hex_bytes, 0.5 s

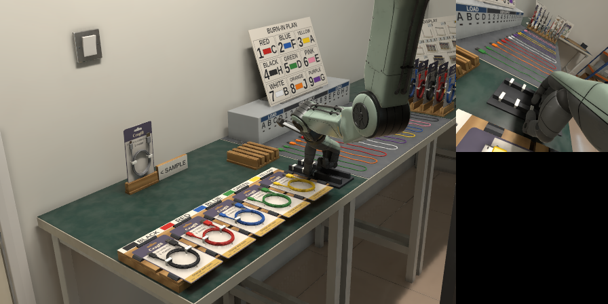R 249 676 1510, -12 99 10, 72 1 70, 8, tips 22 37 129, 24 76 131, 8 53 90, -13 48 80. Base. Camera 679, -1 37 93, 100 4 0

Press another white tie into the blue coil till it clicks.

800800800800800800F2C8017C98018017AE803800800800800800800800800800
